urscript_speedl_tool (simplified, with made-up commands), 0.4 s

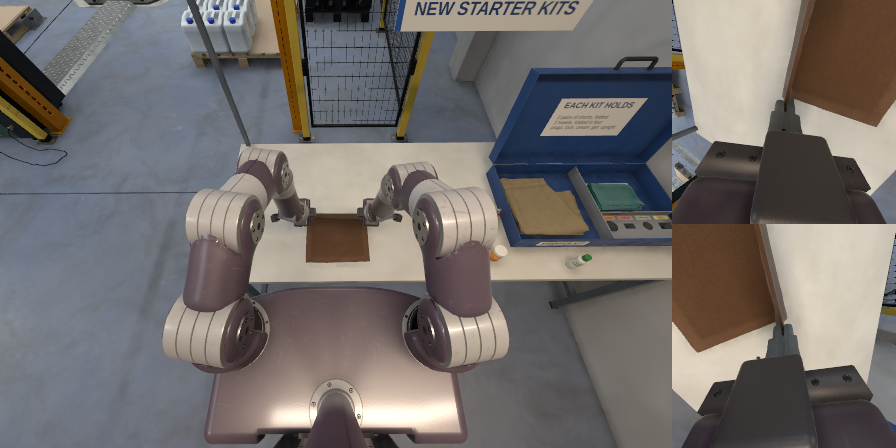R 110 890 511, -11 89 45, 3 -45 89, 3. L -104 889 511, 13 88 45, 3 45 -89, 3. Base. Head 0 62. Camera 1824, 0 88 47, 100 0 0

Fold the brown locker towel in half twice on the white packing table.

right: speedl(in_tool([0.000, -0.020, 0.004, -0.06, -0.05, -0.01]), a=5)
right: rq_move(255)
left: speedl(in_tool([0.002, 0.020, 0.004, 0.06, -0.05, 0.01]), a=5)
left: rq_move(255)
set_base([0.000, 0.000, 0.000])
set_head([0.00, 0.00])
